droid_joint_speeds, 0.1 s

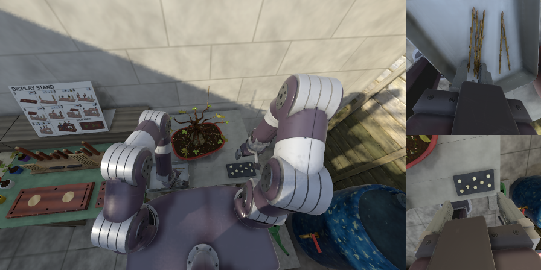R joints 21 1 47 121 -5 3 -15, 303 -283 209, 13 -5 -99, -1 -100 5, 94. L joints -18 53 40 111 -1 -34 70, 290 111 24, 16 -6 -99, 76 -63 16, 26. Torso joints 809. Base. Camera 12 -11 893, 55 -8 -83, -15 -99 0

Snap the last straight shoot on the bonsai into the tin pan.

[-0.01, 0.01, 0.00, -0.01, -0.01, 0.01, 0.01, 0.00, 0.00, -0.06, -0.01, 0.04, 0.00, 0.02, 0.00, 0.72, 0.000, 0.000, 0.000, 0.00]
